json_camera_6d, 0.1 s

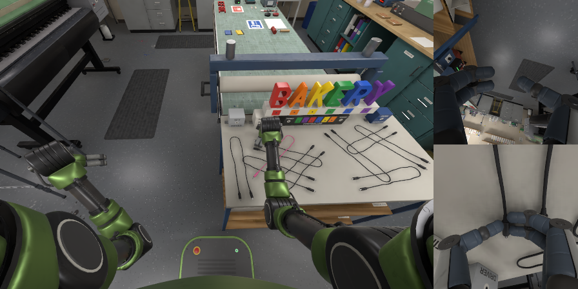R 236 -13 922, -8 54 84, -39 76 -53, 5, tips 0 -12 129, 12 10 131, -12 11 131. L -482 73 663, 11 10 99, -98 20 9, 31, tips 0 25 130, 12 -24 131, -12 -24 131. Base. Head 0 55. Camera 750, 0 -57 -82
{"right": {"position": [0.236, -0.013, 0.922], "rotation": [0.917, 0.371, -0.147, -0.390, 0.755, -0.527], "gripper": 0.005, "thumb": [0.000, -0.012, 0.129], "index": [0.012, 0.010, 0.131], "middle": [-0.012, 0.011, 0.131]}, "left": {"position": [-0.482, 0.073, 0.663], "rotation": [0.184, 0.975, -0.122, -0.976, 0.196, 0.090], "gripper": 0.031, "thumb": [0.000, 0.025, 0.130], "index": [0.012, -0.024, 0.131], "middle": [-0.012, -0.024, 0.131]}, "base": [0.000, 0.000, 0.000], "head": [-0.001, 0.960]}

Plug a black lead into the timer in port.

{"right": {"position": [0.235, -0.009, 0.923], "rotation": [0.917, 0.371, -0.147, -0.390, 0.754, -0.528], "gripper": 0.017, "thumb": [0.000, -0.019, 0.130], "index": [0.012, 0.017, 0.131], "middle": [-0.012, 0.017, 0.131]}, "left": {"position": [-0.483, 0.073, 0.664], "rotation": [0.184, 0.975, -0.122, -0.977, 0.196, 0.090], "gripper": 0.032, "thumb": [0.000, 0.025, 0.129], "index": [0.012, -0.024, 0.130], "middle": [-0.012, -0.024, 0.130]}, "base": [0.000, 0.000, 0.000], "head": [-0.001, 0.960]}
